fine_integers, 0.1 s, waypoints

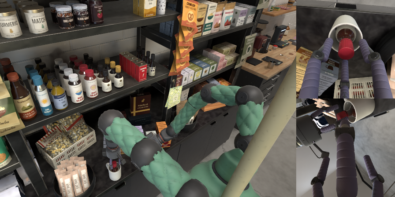R 501 18 214, 29 80 -52, 12 -57 -81, 84. L 571 151 139, 0 1 -100, -53 85 0, 54. Camera -100 497 1203, 60 -53 -60, -63 -78 5
50074,1826,21409,-21470,424,-3893,8367,57113,15108,13928,-8644,30179,84,5400

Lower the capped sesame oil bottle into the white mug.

49999,1839,21477,-21389,522,-3971,8368,57148,15119,15451,-8650,30262,-145,5403
